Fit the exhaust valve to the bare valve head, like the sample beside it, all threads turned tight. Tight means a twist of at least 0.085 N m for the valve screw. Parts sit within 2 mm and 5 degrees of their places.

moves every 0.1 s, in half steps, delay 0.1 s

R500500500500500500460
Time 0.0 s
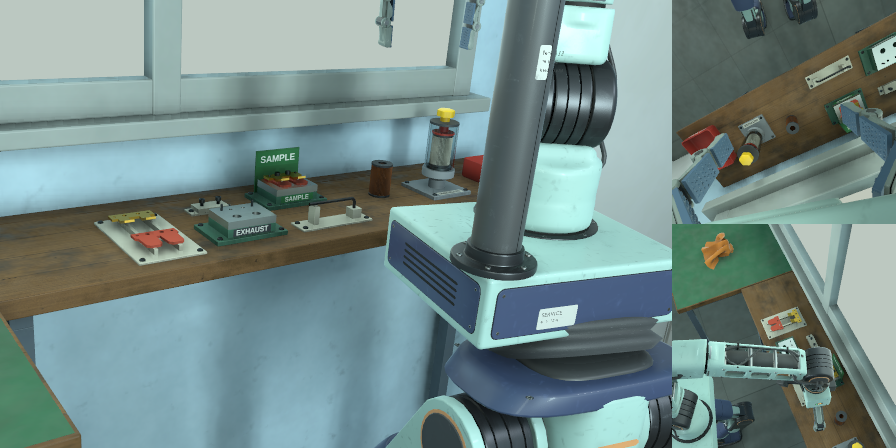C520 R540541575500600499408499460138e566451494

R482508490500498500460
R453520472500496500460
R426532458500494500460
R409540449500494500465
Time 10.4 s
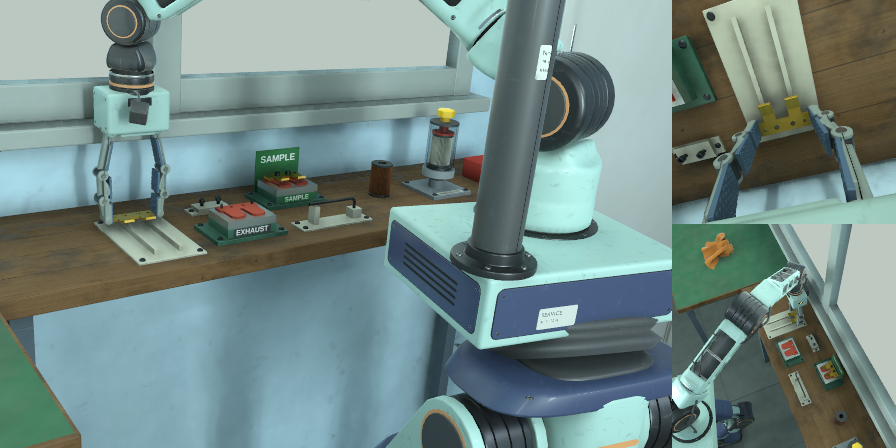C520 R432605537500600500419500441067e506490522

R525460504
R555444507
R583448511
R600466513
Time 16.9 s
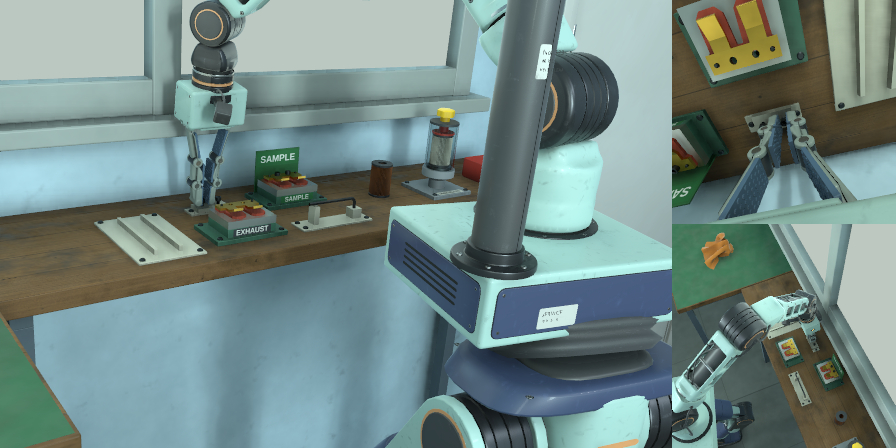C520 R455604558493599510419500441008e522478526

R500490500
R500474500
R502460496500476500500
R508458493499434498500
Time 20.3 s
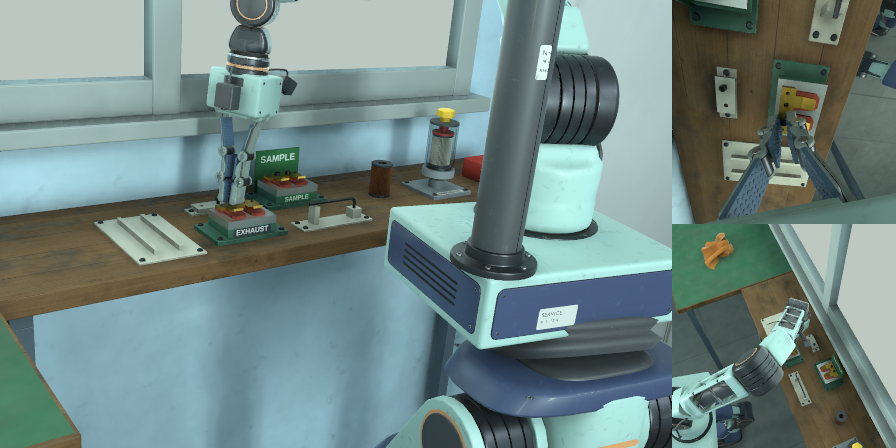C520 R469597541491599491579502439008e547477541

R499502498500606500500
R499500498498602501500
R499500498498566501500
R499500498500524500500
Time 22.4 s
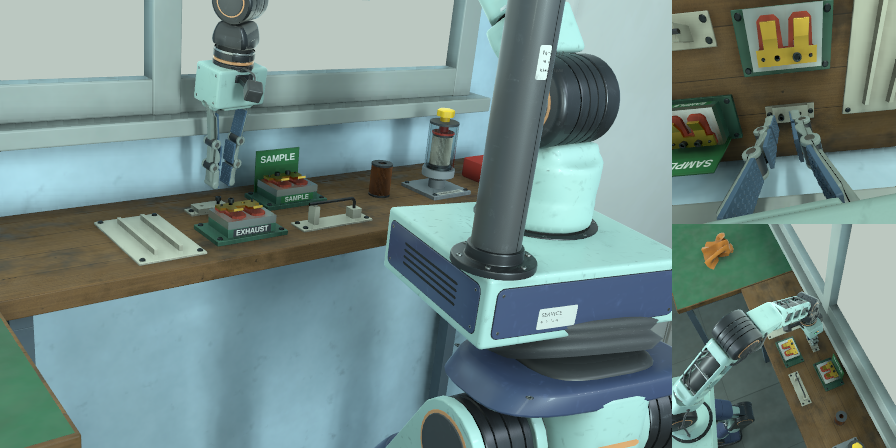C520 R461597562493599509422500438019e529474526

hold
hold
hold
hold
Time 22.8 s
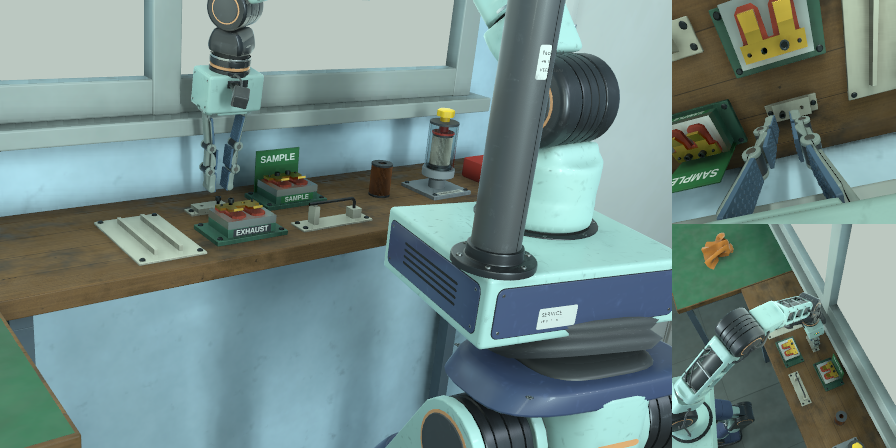C520 R461599562493599509419500441019e528474527

R501514502
R504528502
R503528501
R500518500
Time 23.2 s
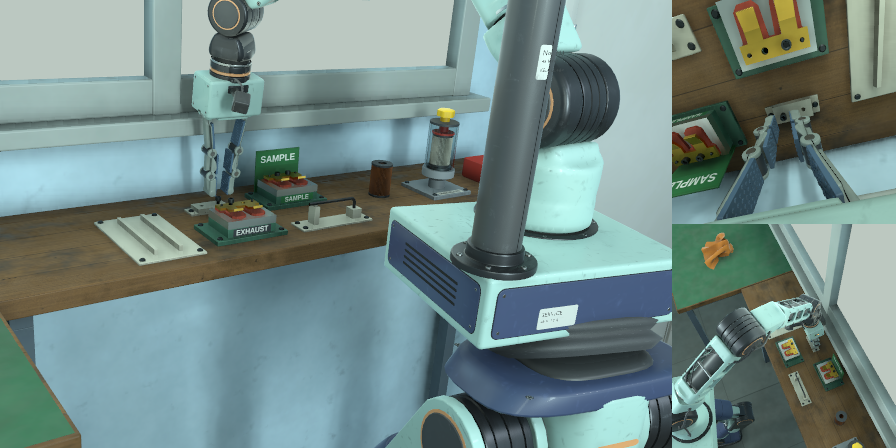C520 R462603563493599509419500441019e527476528

hold
hold
R500500500
hold
R500500500500500500481
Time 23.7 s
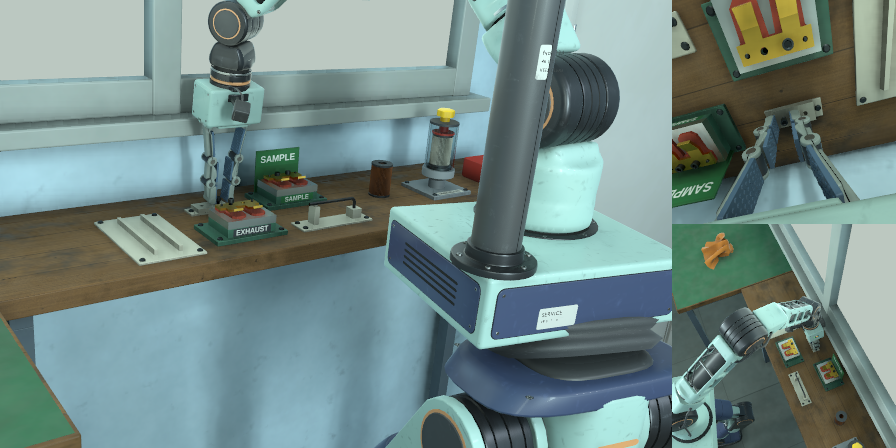C520 R461604563493599509419500441019e526477528

hold
hold
hold
hold
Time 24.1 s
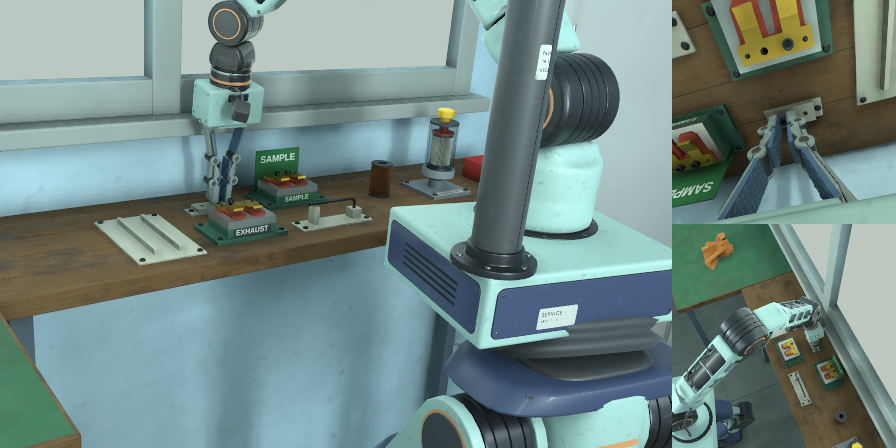C520 R461604563493599509419500441009e526476528

hold
R500498500
R500484500
R501466497500494500500
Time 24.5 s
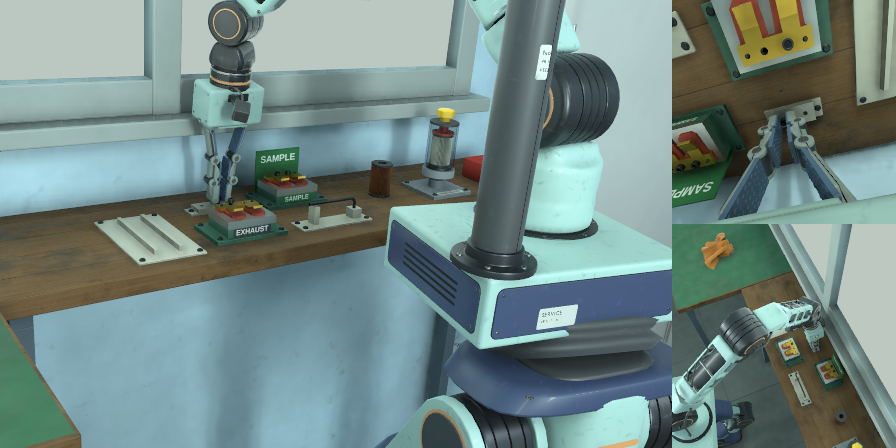C520 R461604563493599509419500441008e527476528

R504458495500456500500
R510458489499416498500
R518464480499398498500
R524468470499394498500
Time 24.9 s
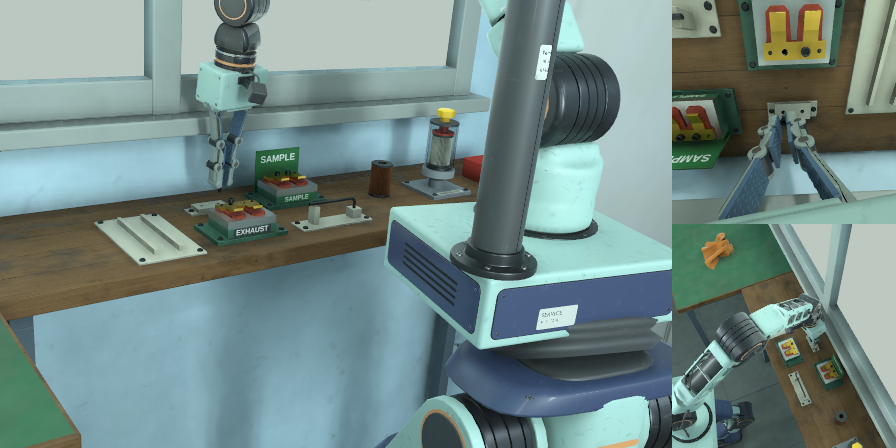C520 R463595561489599506450500413008e537472530

R527476463499394498500e557496526
R528482460499394498500e552504530
R527490459499394498500e545508529
R527494456499392498500e539514530
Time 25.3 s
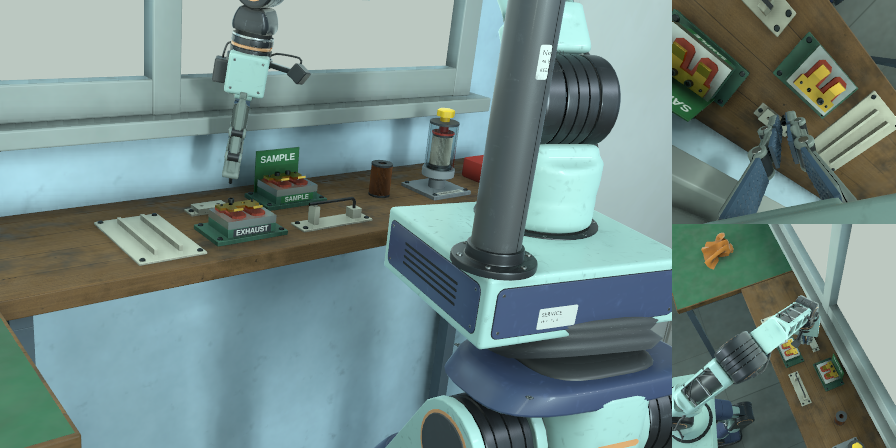C520 R468590552488599497528500404008e548472535

R524498462499394498500e530520531
R521502469499402498500e521524532
R512508481499440498500
R503512494499478498500
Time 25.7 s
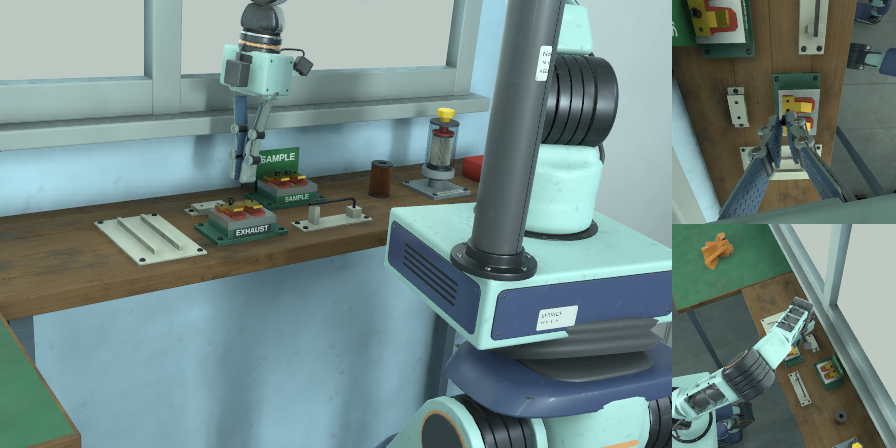C520 R473589545494599490585500447008e553476541

R499510498500496500500
hold
hold
hold
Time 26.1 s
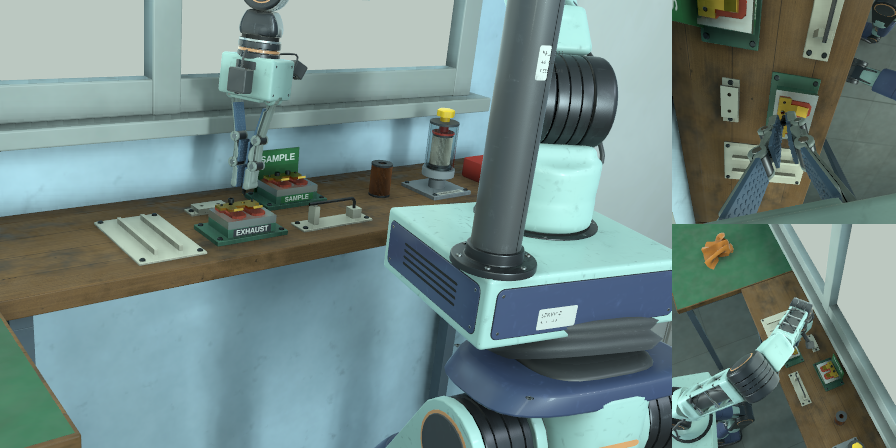C520 R473591544494599490587500451008e552477542

R501506502501500502500
R498510501
R500512500501500502500
R500514500
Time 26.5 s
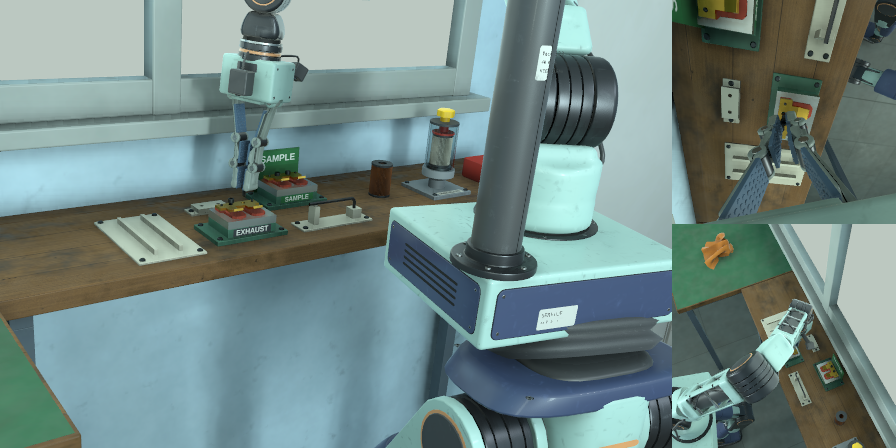C520 R473592545493599490587501451008e552477542

R500514500
R500512500
R500506500
hold
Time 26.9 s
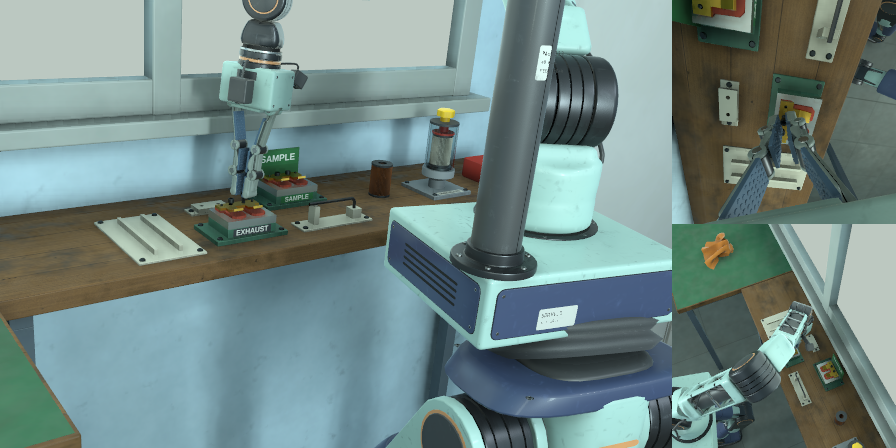C520 R473595545493599490587501451008e551478543

hold
R500502500
R500506500
R500508500
R500508500500508500500
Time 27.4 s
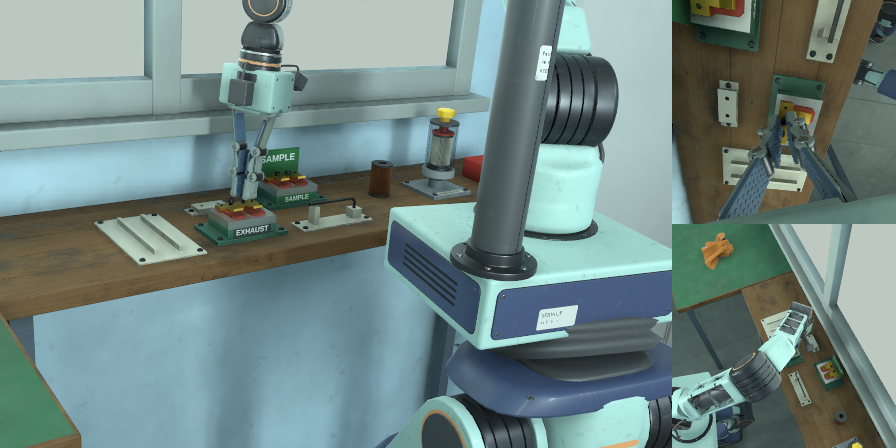C520 R473596545493599490587501451008e551478543

R499506498501546502500
R499502498501588502500
R499502498501608502500
R499502498498604501500
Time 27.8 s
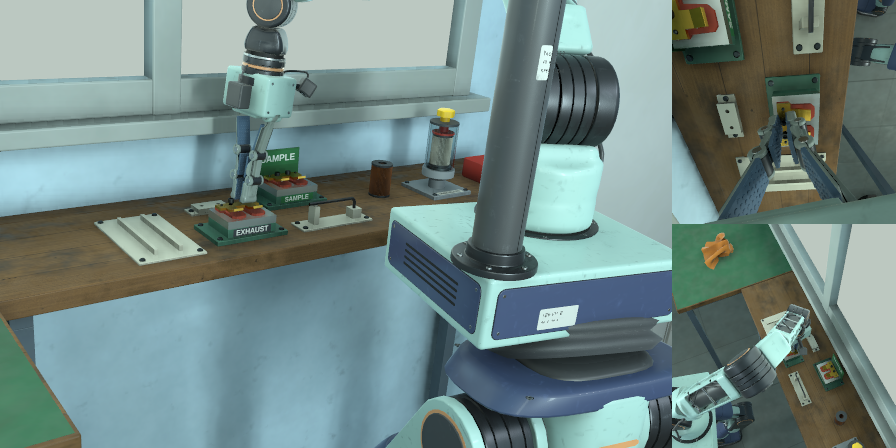C520 R474597544489599495558502418008e548471535

R499500498498564501500
R499500498500524500500
hold
hold
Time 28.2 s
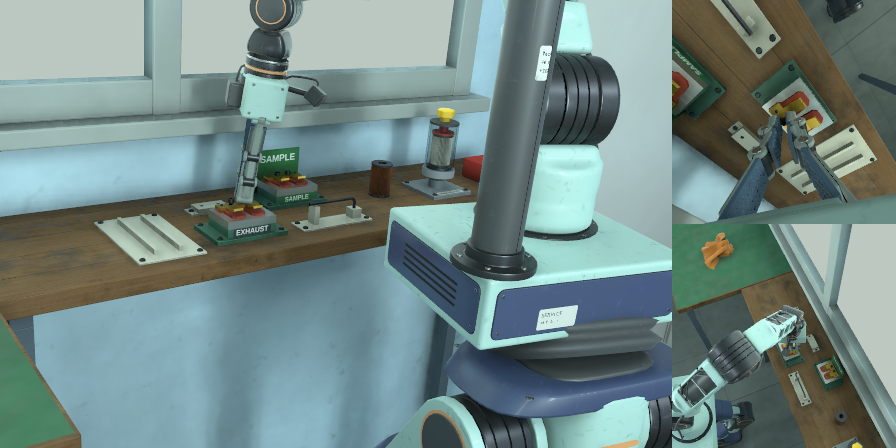C520 R474597544488599499521502402008e546469530

R498500501500498500510
hold
hold
hold
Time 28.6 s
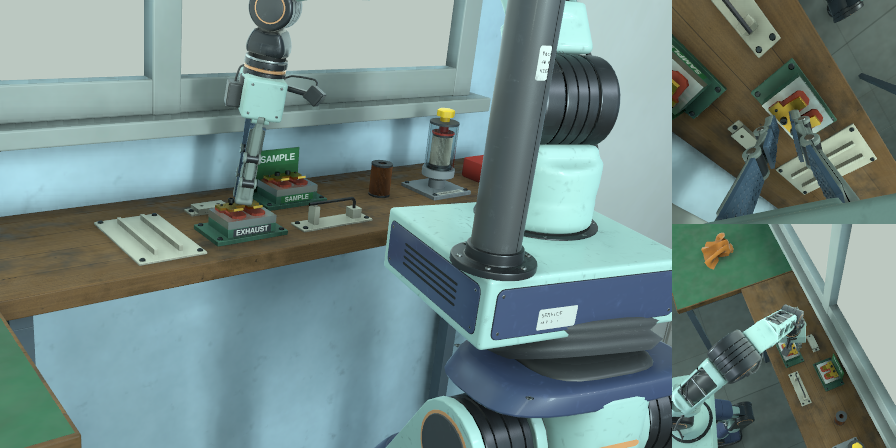C520 R473597544488599499522502402018e546469530

R500498500
R502490499
R508478502
R539478519501490497500
R575482537500478493500
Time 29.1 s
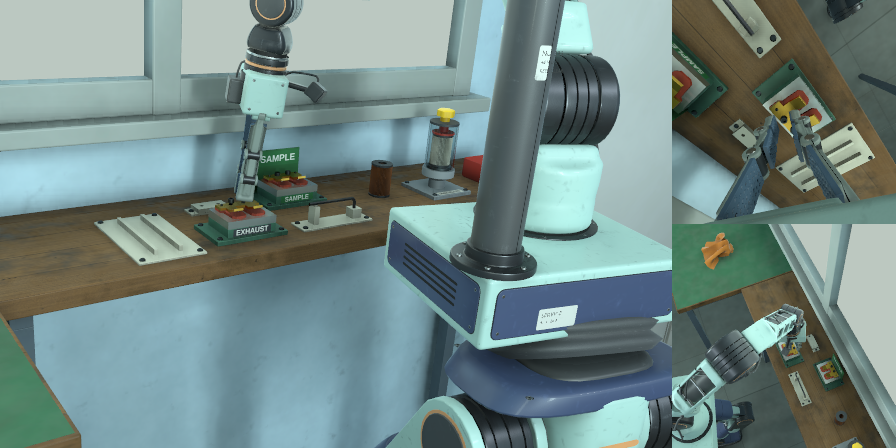C520 R475594545488599499523502403019e549467529

R600490548499474491500e566492510
R609496552500474493500e570494508
R613502554502474492500e565494504
R610504553504472491500
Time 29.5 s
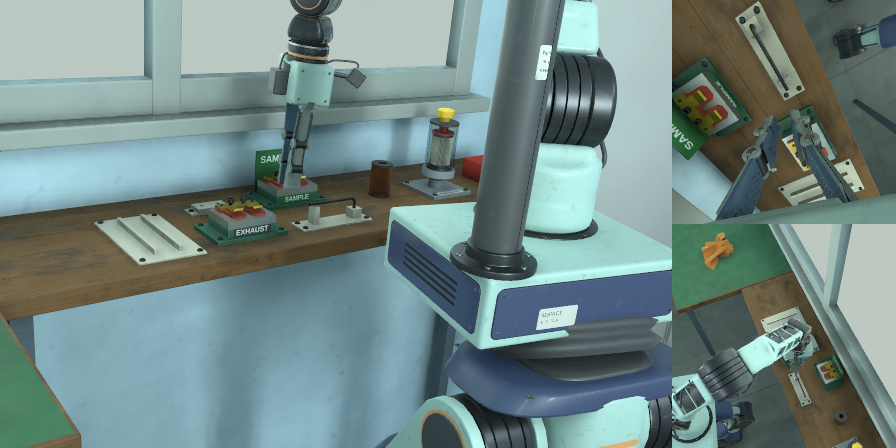C520 R497592555493600498541501409018e564465529

R598508549503472489500
R581512538504476491500
R547516521501486495500
R516516507
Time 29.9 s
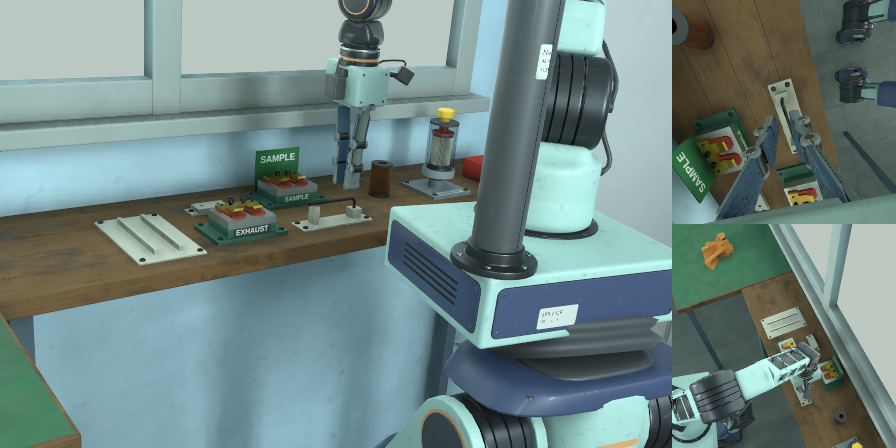C520 R516594564499600500558500418019e572465530

hold
R497504499502500499500
R499500498
hold
